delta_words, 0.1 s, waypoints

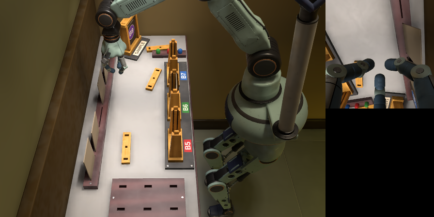R -186 899 999, 3 100 0, -72 2 70, 20, tips 0 -18 146, 15 9 146, -16 9 147. Base. Camera 1095, 0 75 66, 100 1 0

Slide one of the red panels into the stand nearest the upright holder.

R left 68 down 10 away 12 cw 13 tipleft 1 open 1i500500500m500500500 B500500500
